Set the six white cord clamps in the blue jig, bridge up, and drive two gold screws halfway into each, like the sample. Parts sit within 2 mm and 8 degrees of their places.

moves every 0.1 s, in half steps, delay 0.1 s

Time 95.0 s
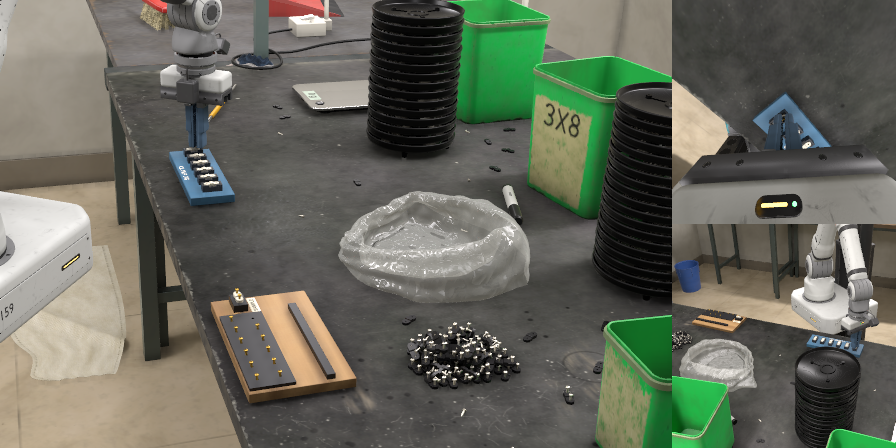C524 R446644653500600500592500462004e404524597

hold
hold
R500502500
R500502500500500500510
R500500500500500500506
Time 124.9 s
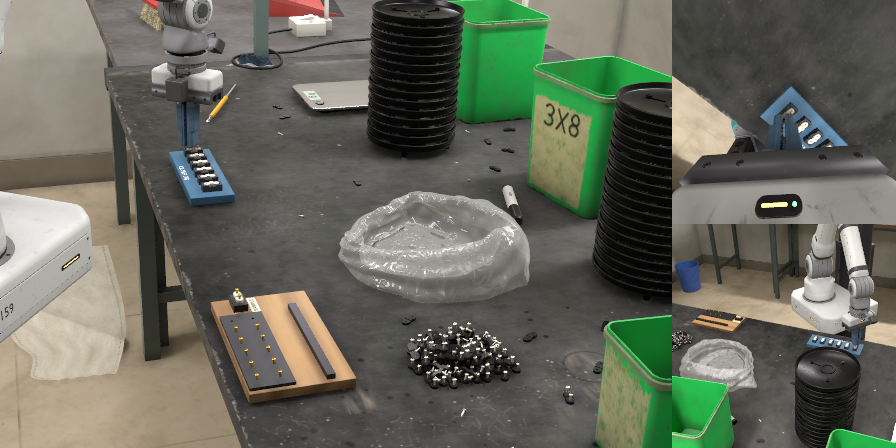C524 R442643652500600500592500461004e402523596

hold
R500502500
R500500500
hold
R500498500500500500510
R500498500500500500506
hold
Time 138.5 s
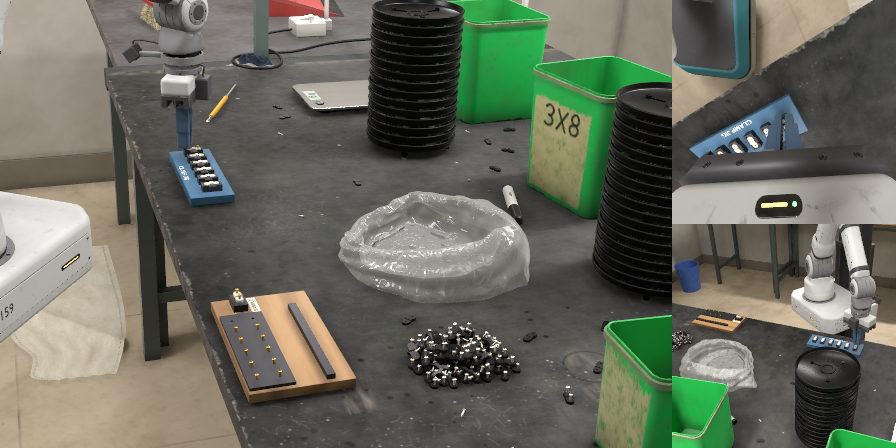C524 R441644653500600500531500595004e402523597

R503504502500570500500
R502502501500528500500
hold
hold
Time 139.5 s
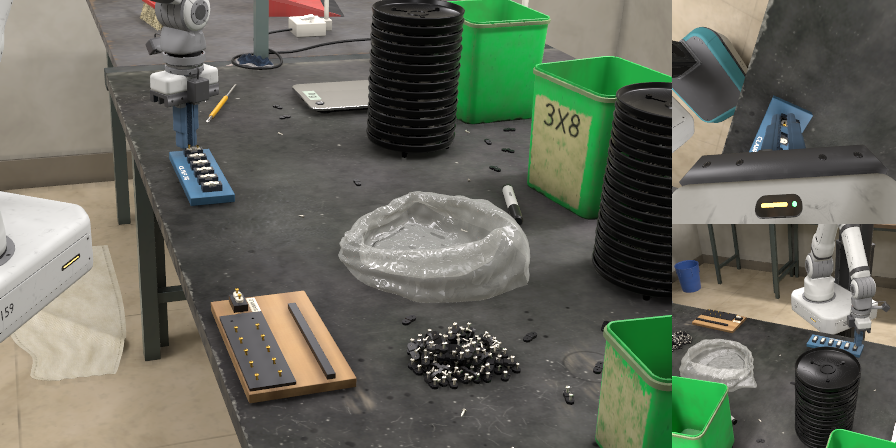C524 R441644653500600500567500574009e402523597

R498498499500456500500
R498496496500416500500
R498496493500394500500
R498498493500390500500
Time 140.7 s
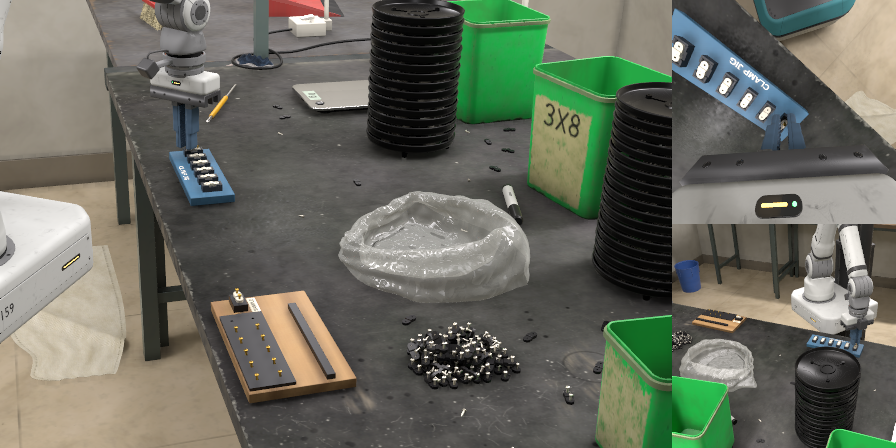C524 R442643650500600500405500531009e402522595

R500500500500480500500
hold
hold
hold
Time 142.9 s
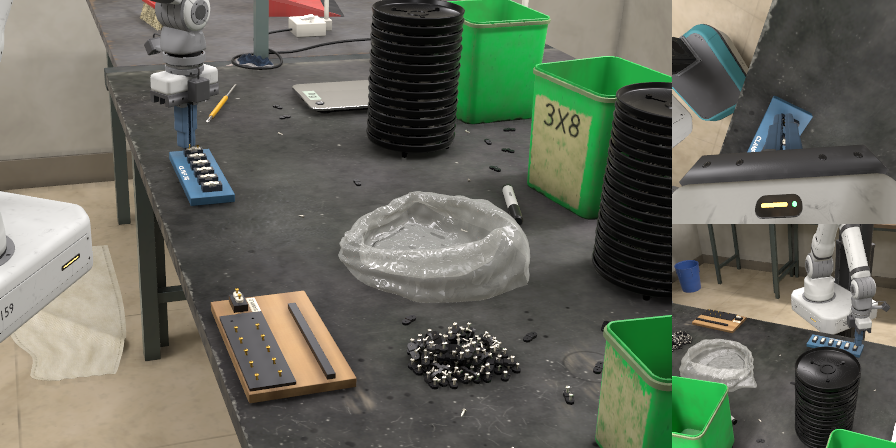C524 R441644653500600500565500576003e402523597

hold
R501500498500500500510
R501500498500500500506
hold
R500500500
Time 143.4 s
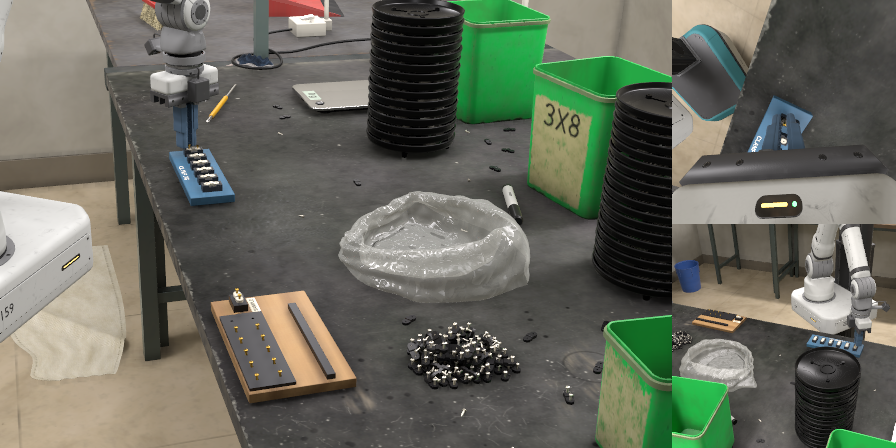C524 R441644653500600500565500576009e402523597

R500500500500494500500
R498498499500456500500
R498496496500416500500
R498496493500396500500
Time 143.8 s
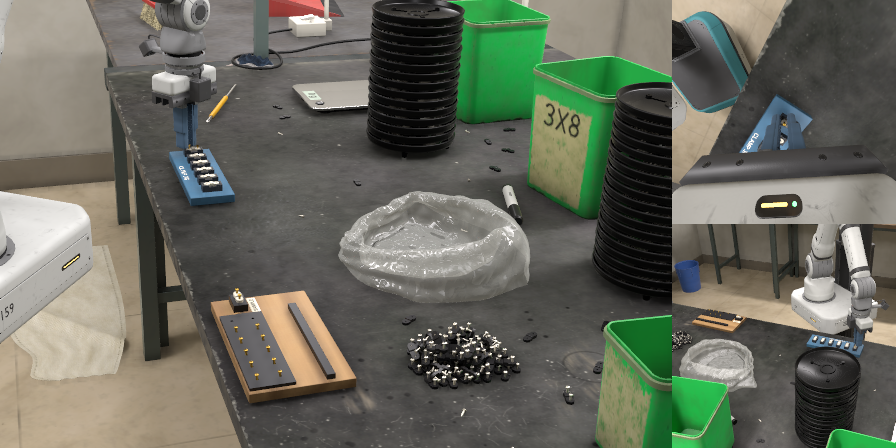C524 R441644653500600500539500592009e402523596

R498498493500392500500
R501500493502390501500
R502500494502390501500
R502500494500392500500
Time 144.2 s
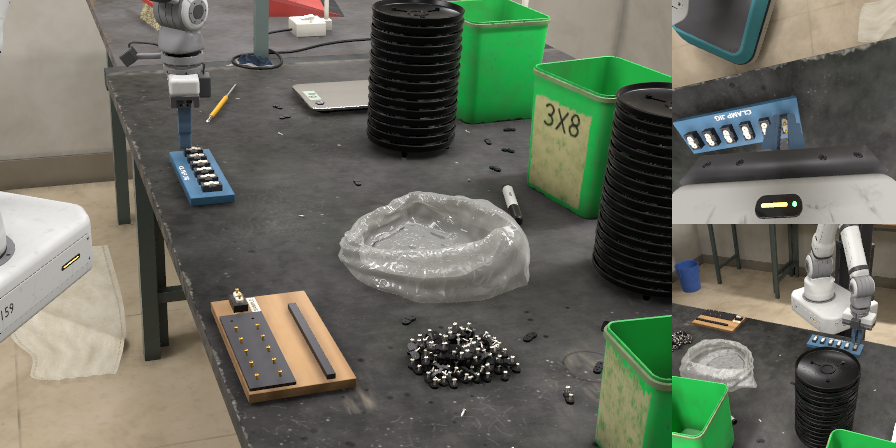C524 R441643651500600501462499592009e401522595

R504500495500392500500
R504500495500390500500
R505502496500396500500
R504500498500424500500
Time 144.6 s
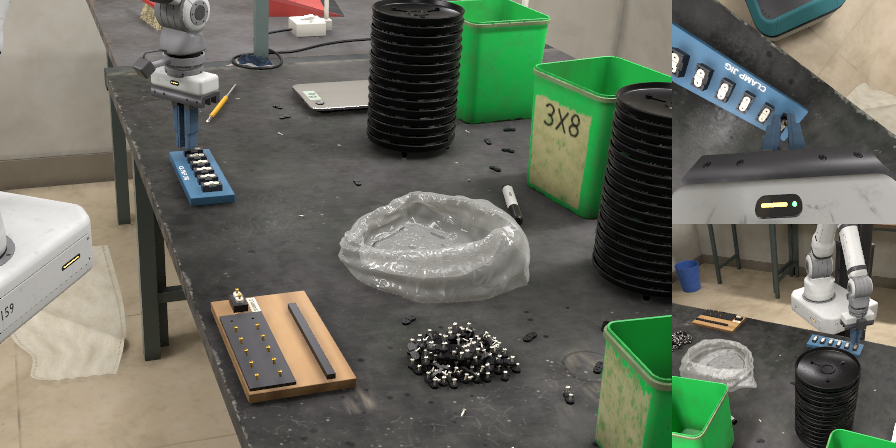C524 R442643650500600500408500538009e402522595

R503500500500456500491
R500500500500480500500
R500500500
hold
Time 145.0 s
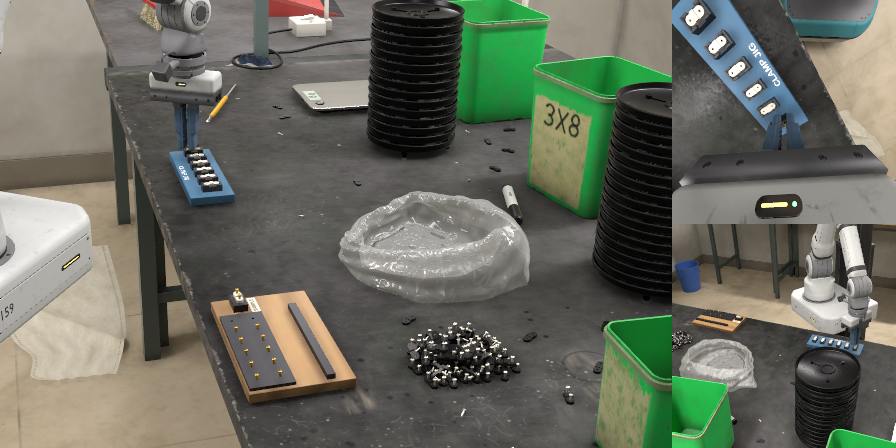C524 R442644650500600500402500518004e402522595

hold
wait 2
R500502500
R500504500500508500500
R497504500500546500500
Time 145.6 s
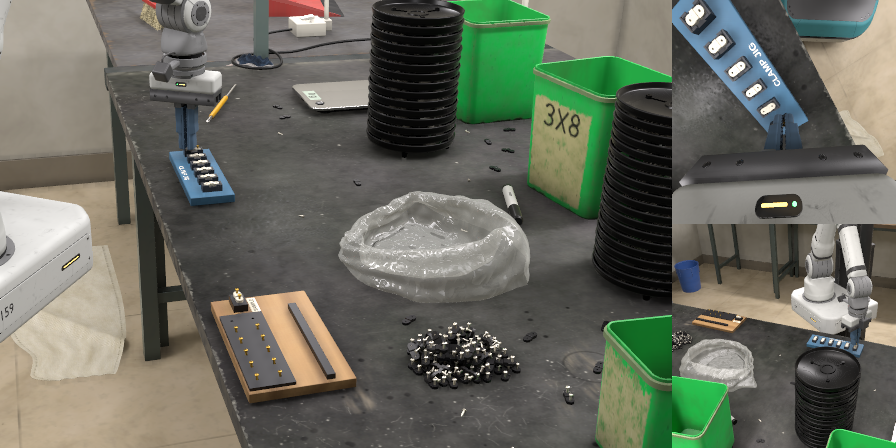C524 R442644650500600501402500521004e402522595

R496504502498588499500
R495504504498610499500
R495504504500616500500
R496504505500616500500
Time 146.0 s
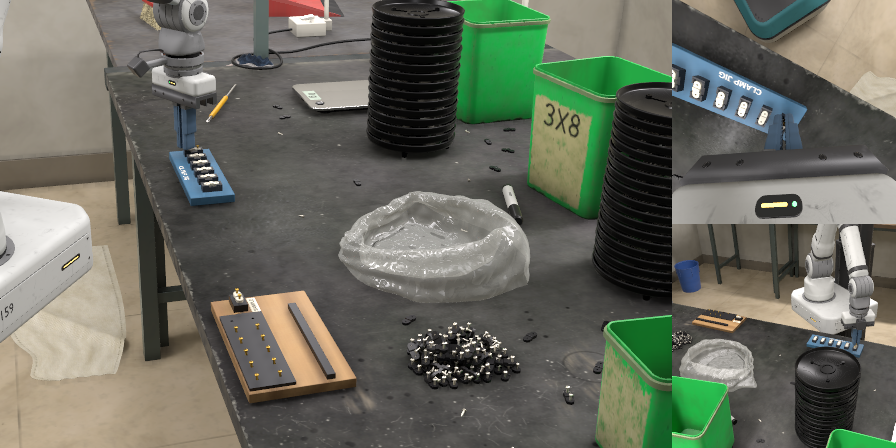C524 R441644651501600500440500580004e401522595

R498504506500616500500
R499504507500616500500
R501504506500616500500
R504504505500616500500
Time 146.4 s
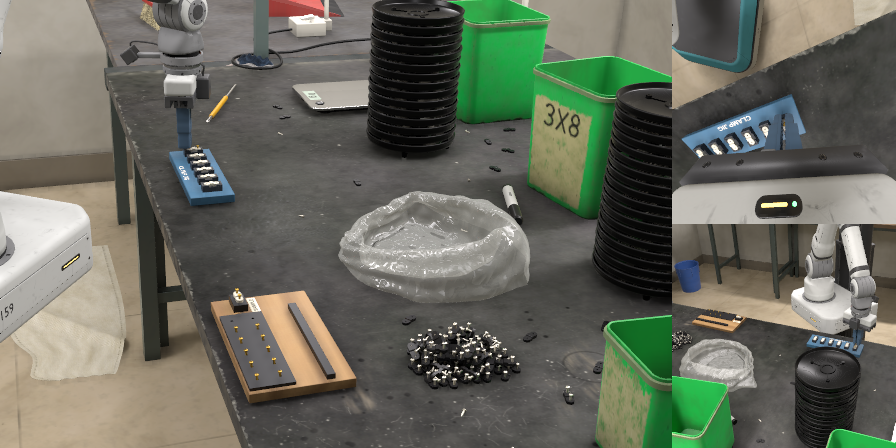C524 R441644653500600500519500598004e401523596

R504504505500610500500
R503504502500570500500
R502504501500528500500
hold
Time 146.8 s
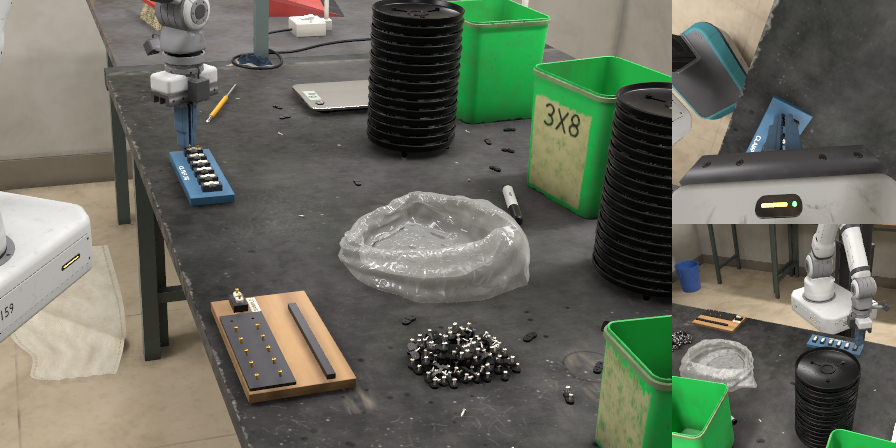C524 R441644653500600500565500576004e402523597

hold
R501502498
R501500498500500500510
R501500498500500500506
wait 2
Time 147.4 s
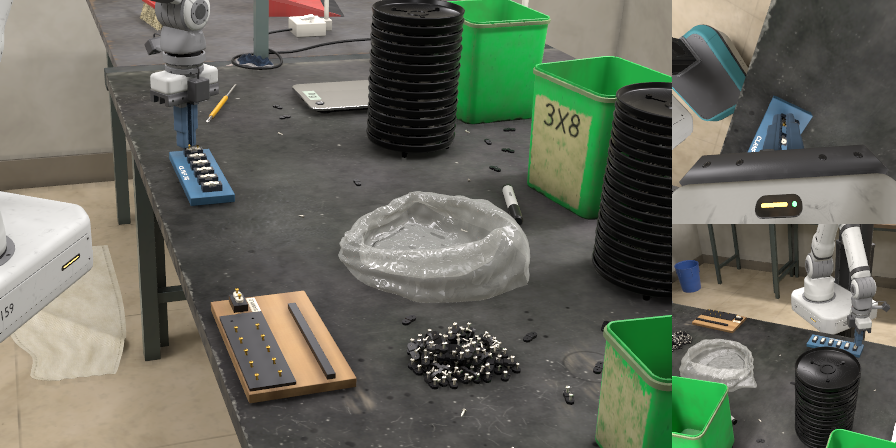C524 R441644653500600500565500576009e402523597

R500500500500494500500
R498498499500456500500
R498496496500416500500
R498496493500396500500
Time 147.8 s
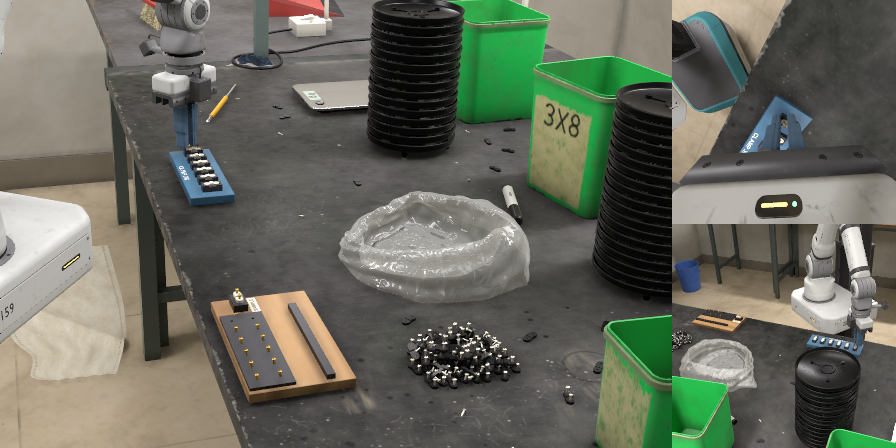C524 R441643653500600500539500592009e402523596

R498498493500392500500
R499500494502390501500
R501502493502390501500
R503502492500390500500
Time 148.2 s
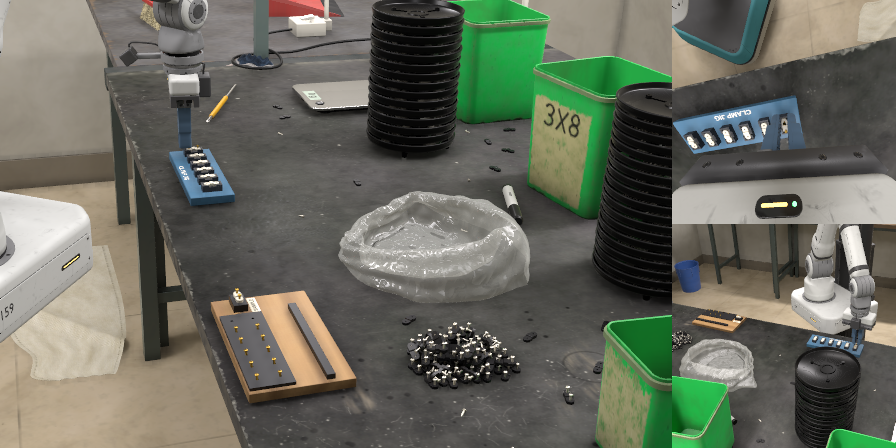C524 R441643651500600501462500592009e401522595

R504500495500390500500
R505500496500392500500
R505500496500396500500
R504500498500424500500
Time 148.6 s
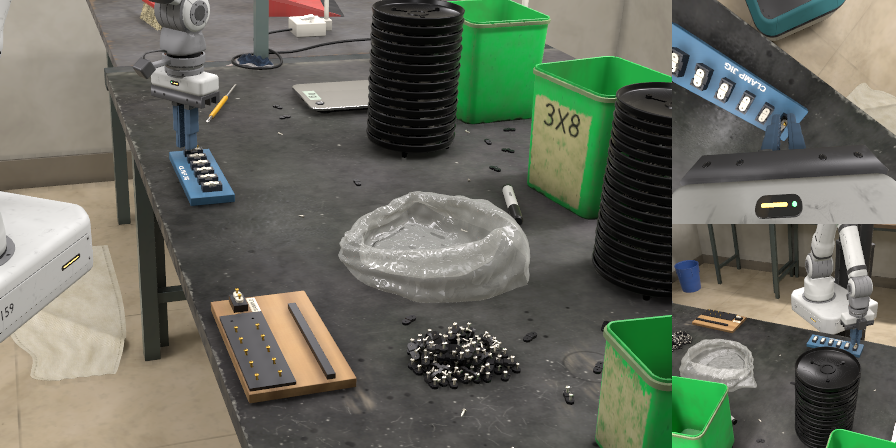C524 R442644650500600501408500538009e402522595

R503500500500456500491
R500500500500480500500
hold
hold
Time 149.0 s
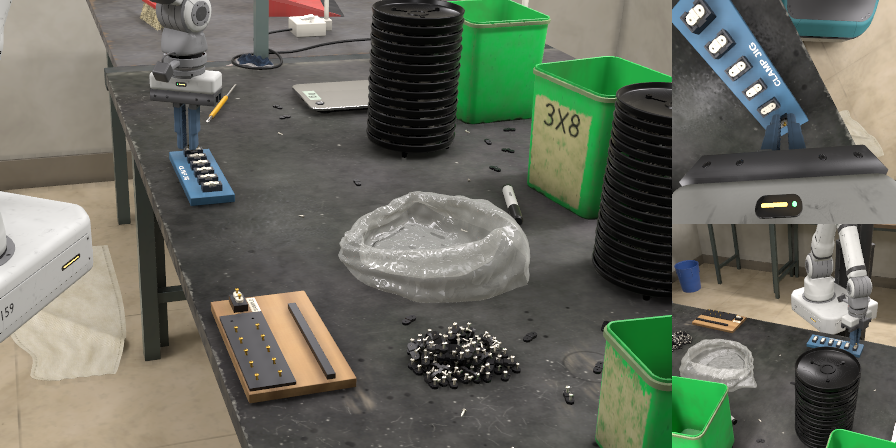C524 R442644650500600500402500518009e402522595

hold
hold
hold
hold
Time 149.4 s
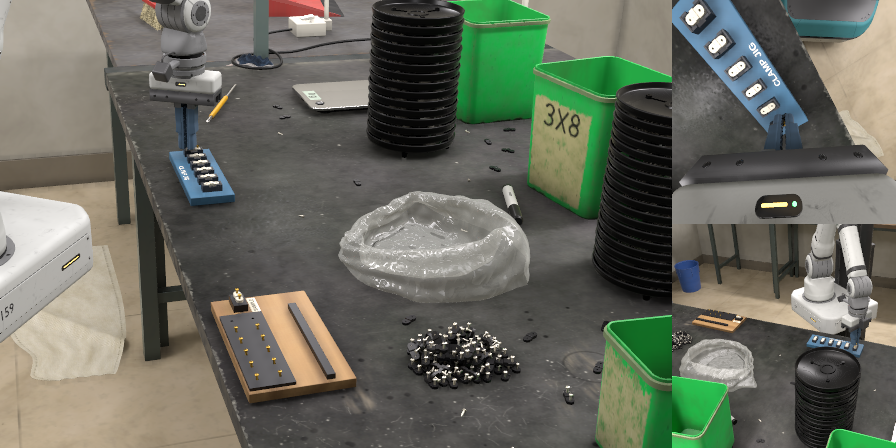C524 R442644650500600500402500518004e402522595

hold
R500502500
R500504500500508500500
R497504500500546500500
R496504502497588500500
R496504502497610500500
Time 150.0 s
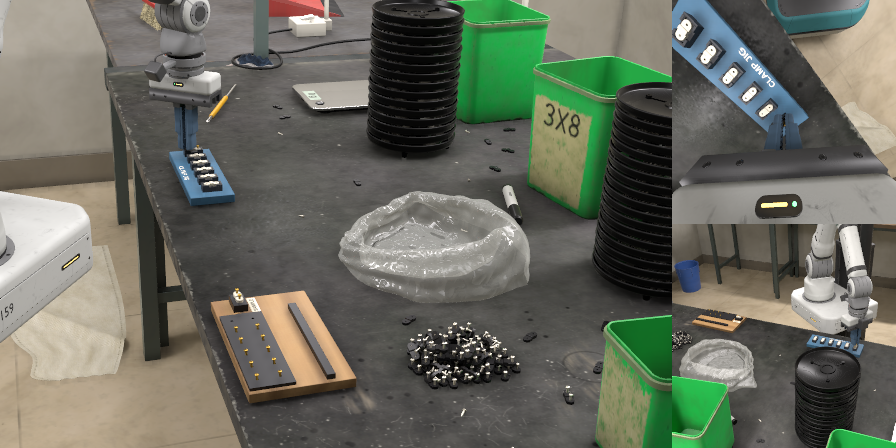C524 R441644651500600500412500548004e402522595

R495504504500616500500
R496504505500618500500
R498504506500616500500
R499504504500616500500
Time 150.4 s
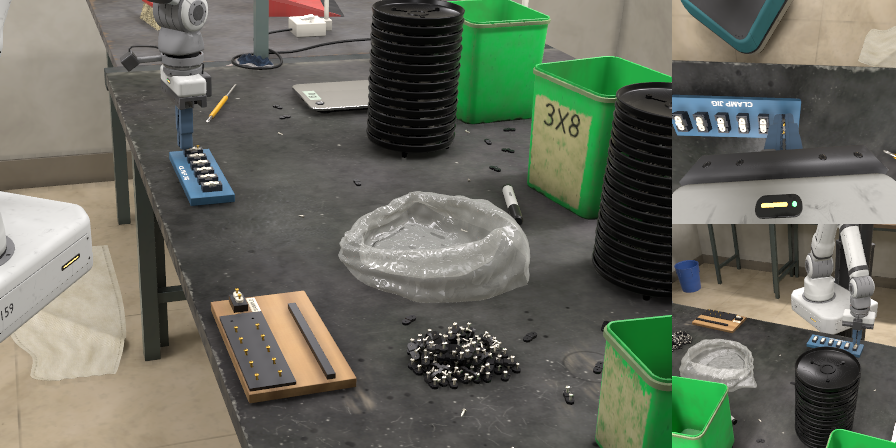C524 R441644652500600500477500597004e401522596

R501504506500616500500
R502504504500616500500
R504504505500610500500
R503504502500570500500
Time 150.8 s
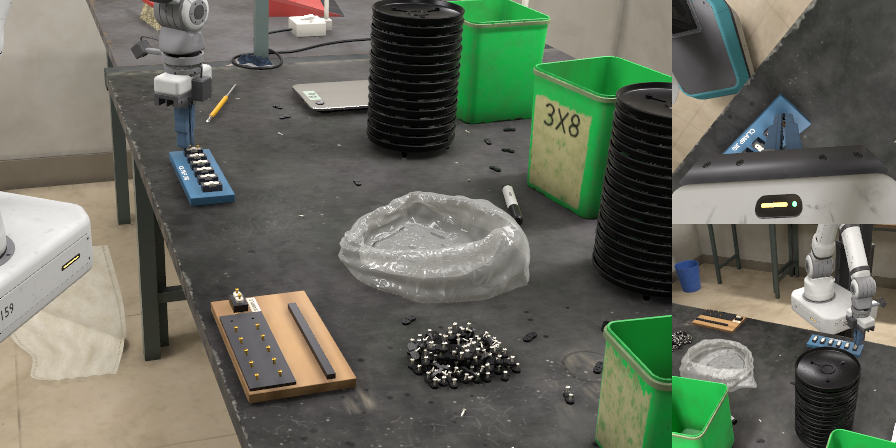C524 R441644653500600500556500583004e402523597

R501504498500528500500
R501504498
hold
R501504498499500502510
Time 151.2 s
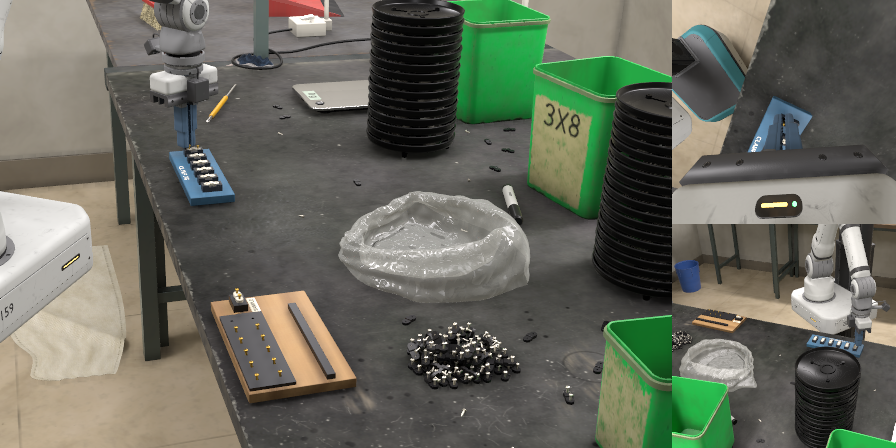C524 R441644653500600501566499576004e402523597

R501502498500500500508
hold
R501500498
hold
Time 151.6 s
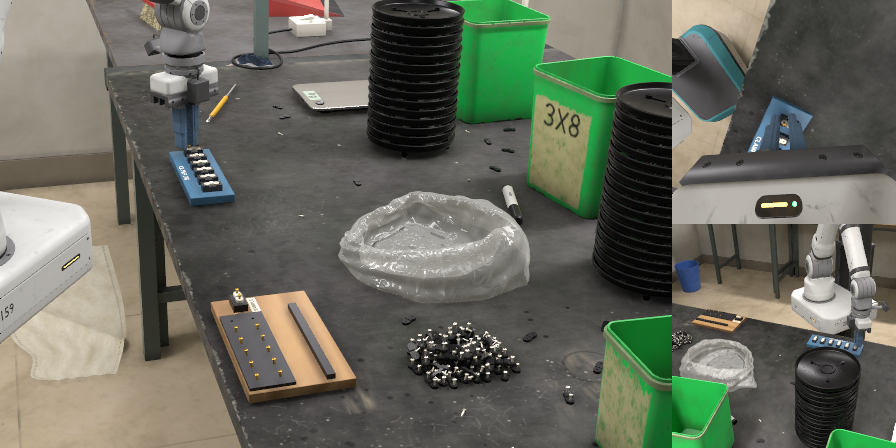C524 R441644653500600501565499576012e402523597

hold
hold
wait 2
R498486499500498500500
R501474493500496500500
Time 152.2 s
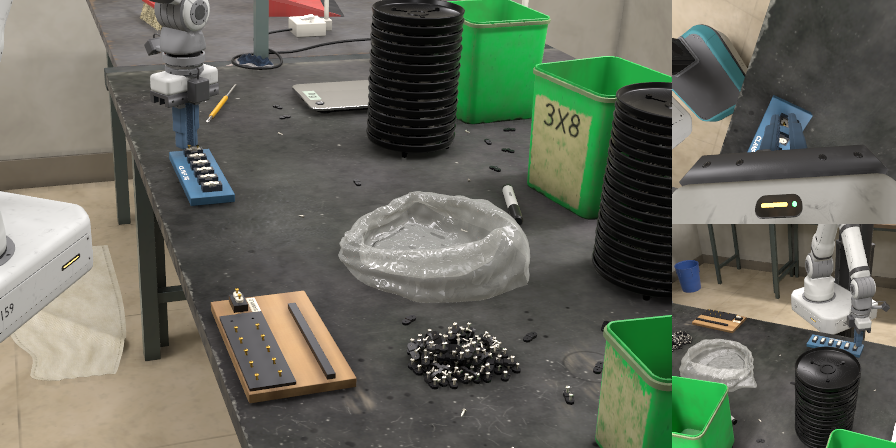C524 R441643653500600500565500576012e401522596

R508466473500494500500
R515466448499494502500
R523468422500494500500
R528474402500496500500
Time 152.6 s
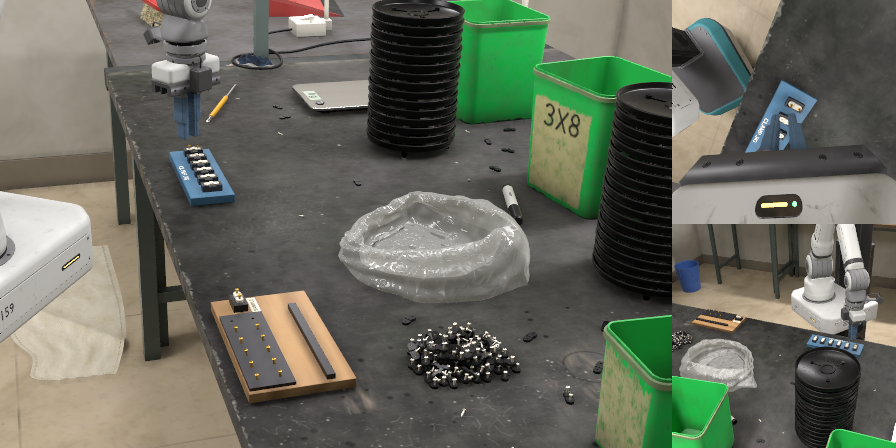C524 R444636643500600501562499579012e399518587

R533478386500496500500
R536482379497494500500
R537486374497494500500
R537490374498494499500
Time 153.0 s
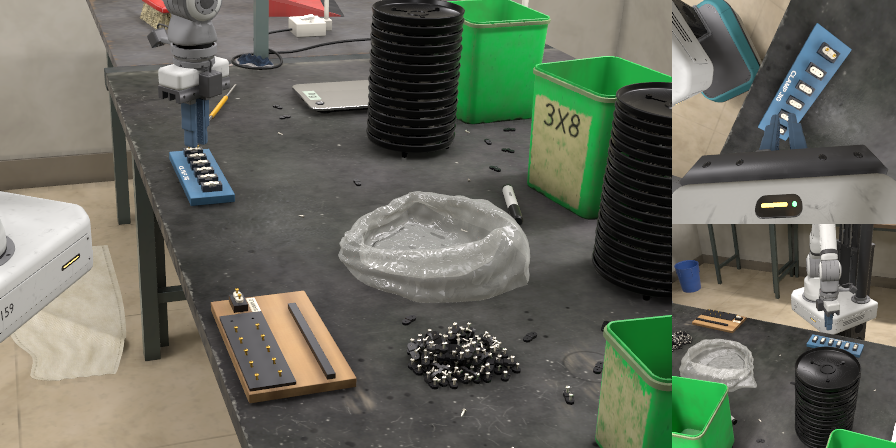C524 R451632618500600500559500581012e395514574

R537492374500494500500
R536494371500494500500
R538496373497494500500
R538498373498494499500
